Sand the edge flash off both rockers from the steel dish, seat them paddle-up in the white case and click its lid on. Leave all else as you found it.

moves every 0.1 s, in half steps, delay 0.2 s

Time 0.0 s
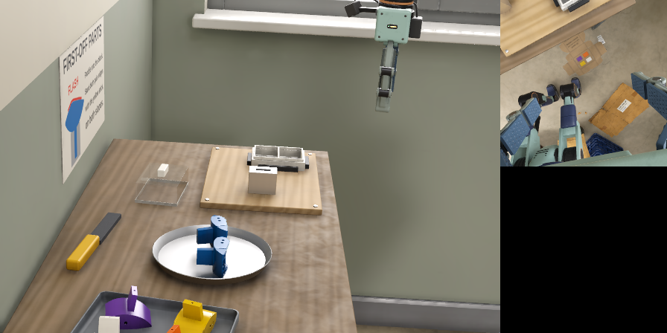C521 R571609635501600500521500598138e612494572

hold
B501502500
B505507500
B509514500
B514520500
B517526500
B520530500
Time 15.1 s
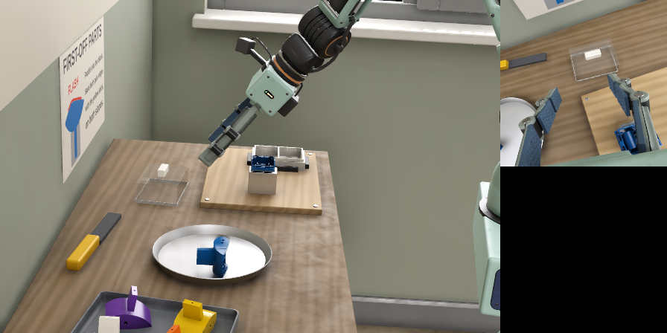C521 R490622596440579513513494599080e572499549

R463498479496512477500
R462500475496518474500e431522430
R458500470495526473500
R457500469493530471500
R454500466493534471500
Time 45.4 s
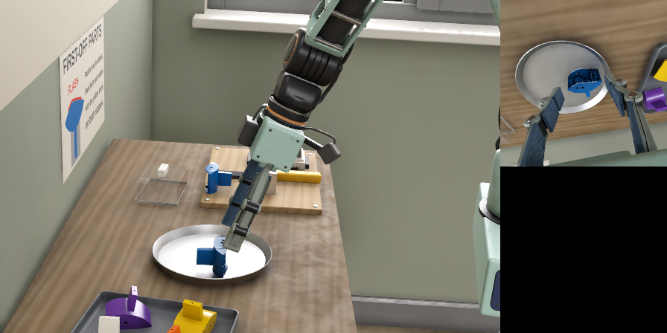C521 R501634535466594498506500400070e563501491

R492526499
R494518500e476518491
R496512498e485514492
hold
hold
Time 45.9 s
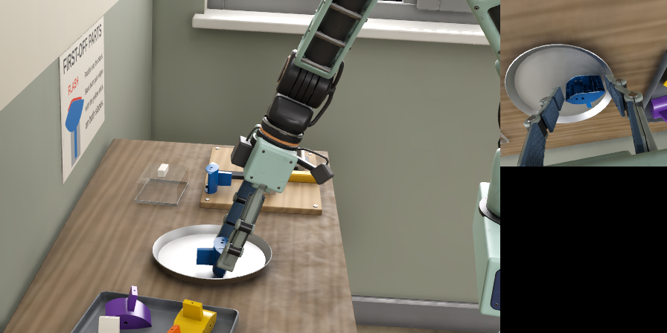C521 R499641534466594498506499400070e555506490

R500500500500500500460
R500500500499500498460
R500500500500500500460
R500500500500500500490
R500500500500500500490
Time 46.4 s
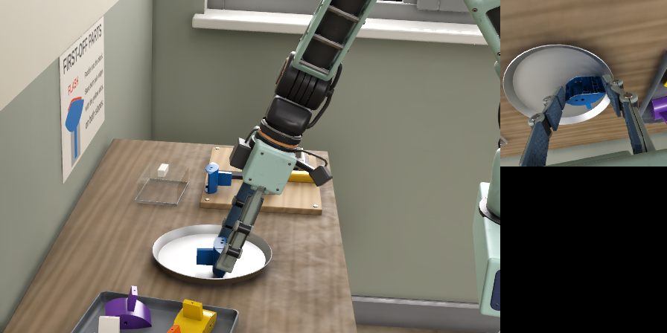C521 R499641534466594497506499400062e554507490

R498500501500500500490
R500498500
R500492500
R500484500
R500470500
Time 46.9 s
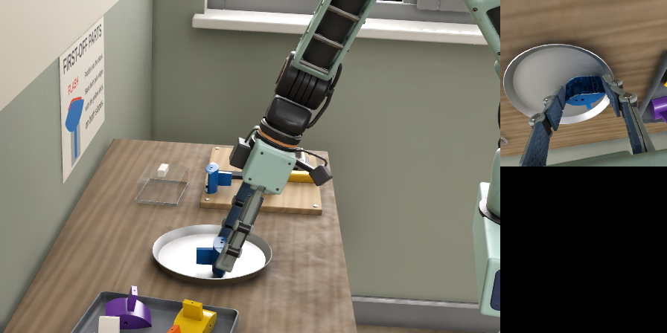C521 R499641534466594497506499400061e554507490

R500460500
R500456500
R499458498
R499466498
R500478500
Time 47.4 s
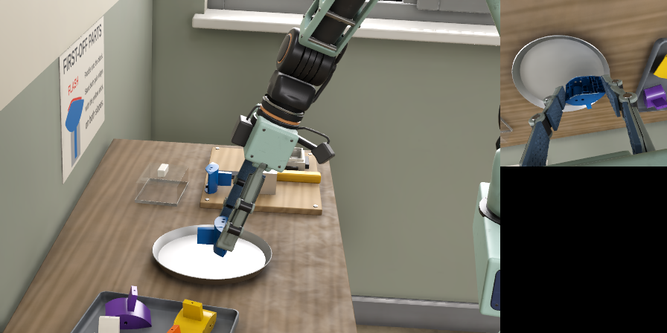C521 R499631534466594497506499400061e561502491

hold
R500498500
hold
hold
R501494510503488500500
R504488523508474501500
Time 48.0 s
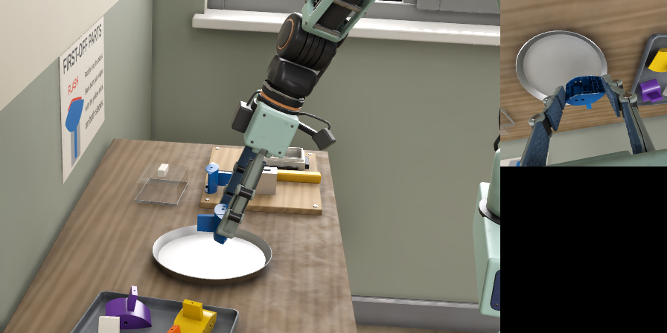C521 R499627534466594498506499400061e566499491

R511478543517454501500e508488527
R516470558524436500500
R519468571527424500500
R520470578530416501500
R520478581533412501500
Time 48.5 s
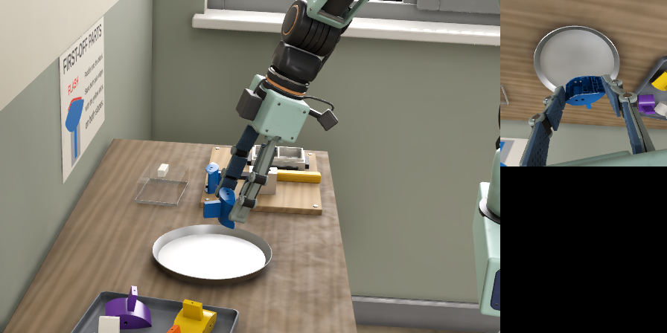C521 R501623543466594497538511408061e568497497

R520484581534410502500
R521492579533412501500e491502545
R520496581533414501500e484506543
R520500581535414504500e488506547
R520500581536414508500
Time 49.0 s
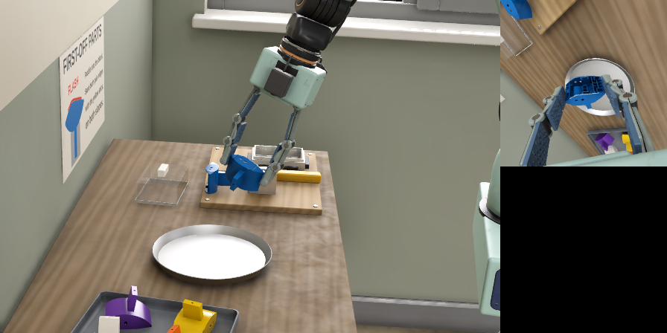C521 R507617565466594497591532472061e569494512

R518498572536424514500
R517498562535434522500
R516498555535444528500
R514498549535454531500
R511500543533462532500
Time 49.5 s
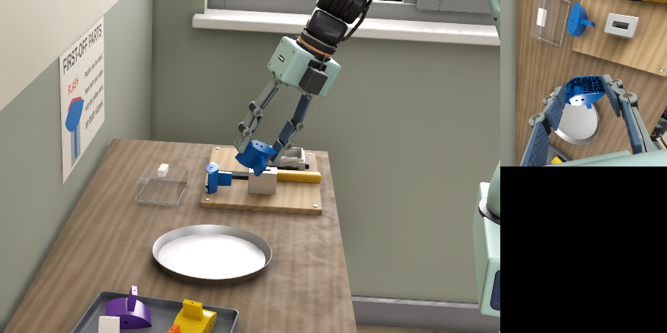C521 R511617585456590499578538550061e569495527

R510502542536464532500
R508504543539466535500
R508506543543468537500
R511508549547468541500
R512510553554464546500
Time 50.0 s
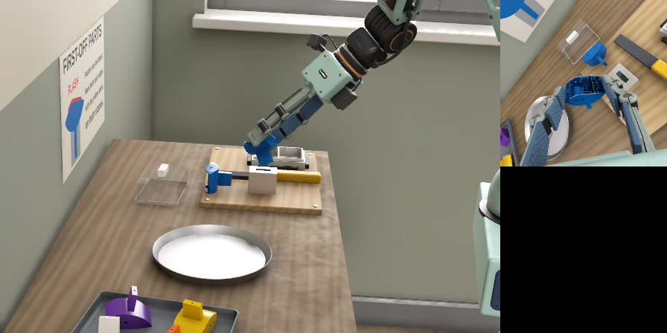C521 R514617597429570505540534585061e570498542

R511516549550468542500
R509520535536476532500
R504518517523486520500
R501514507511494509500
R500508500
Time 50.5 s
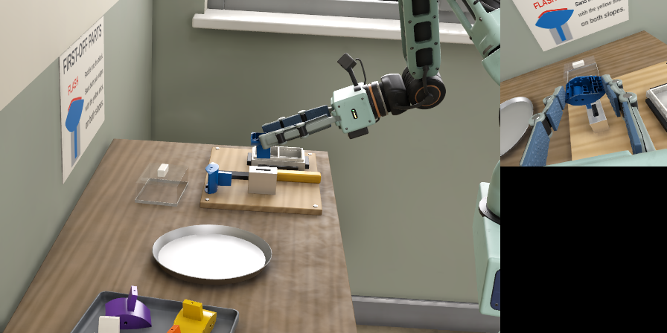C521 R517620610407536504506504600061e563518570

R500504500
hold
hold
hold
R500502497499498498500
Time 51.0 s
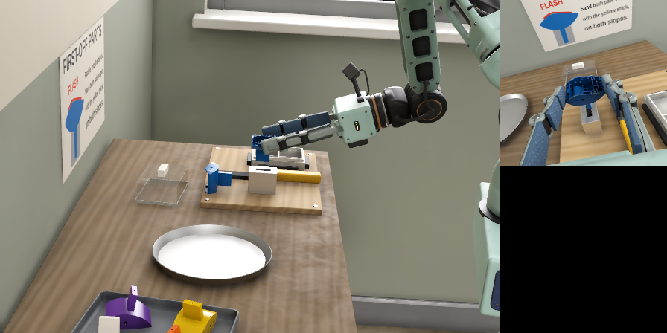C521 R517622611405532503503499600061e563522574

R500506497
R500510497500498497500
R500512497499498496500
R500510497
R500510497
R499512498
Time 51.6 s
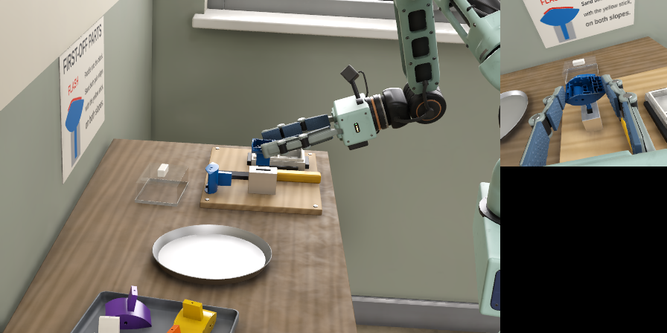C521 R517624610406534502502500600061e562523574

R500512500
R500510500
R500510500
R500512500
R501512502
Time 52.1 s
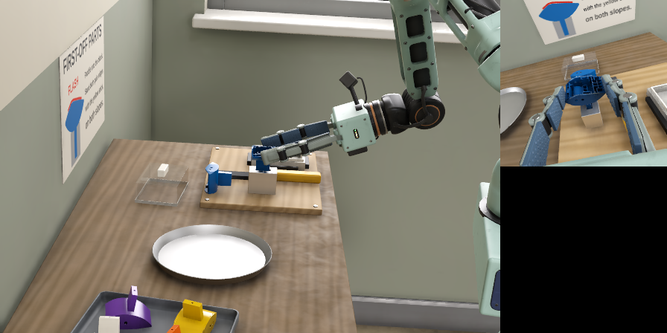C521 R517627610406534501502500600061e561525575

R500512500
R500512500
R500512500
R500512500
R500510500
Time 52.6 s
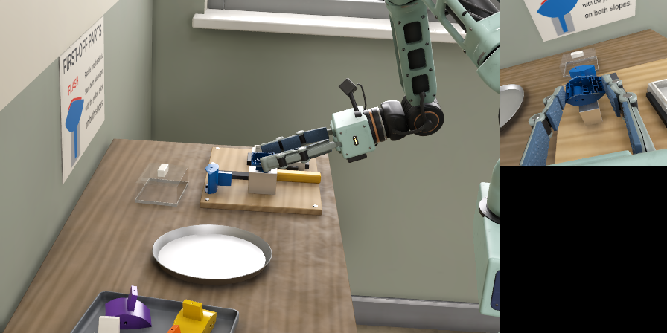C521 R517630610406534501502500600061e560527577

R499510498
hold
R500500500500500500500
hold
hold
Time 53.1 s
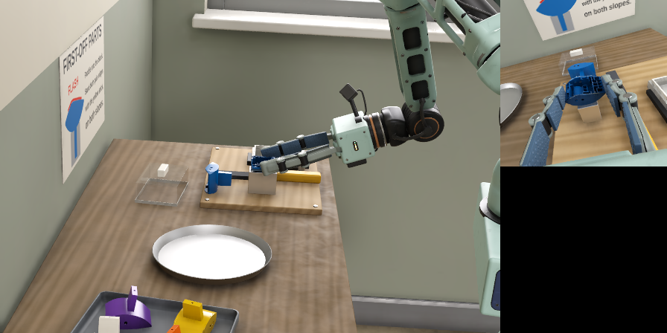C521 R517632610406533502502500600061e560530579

hold
hold
hold
R499500498499500498519
hold
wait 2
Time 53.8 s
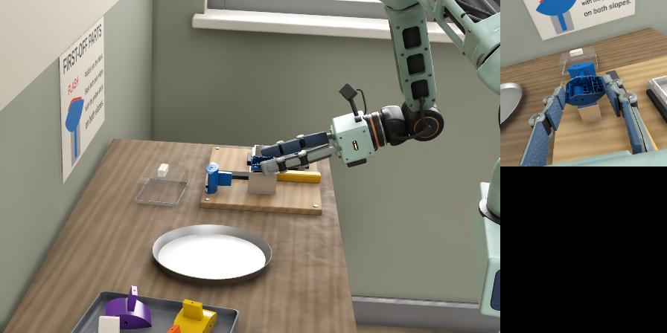C521 R517632610406534502502500600061e560529578

hold
R503492500
R506482500
R510464505500500494500
R512452508501500486500
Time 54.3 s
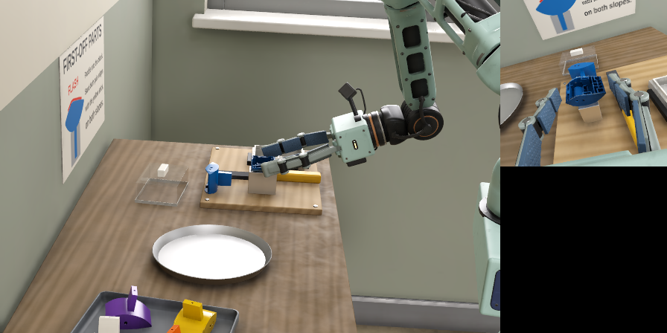C521 R517631610406534501502500600080e560528578

R512450514499498472500
R509456519497500457500
R507468529498500446500
R506482532497500439500
R505498536499502435500e465484432
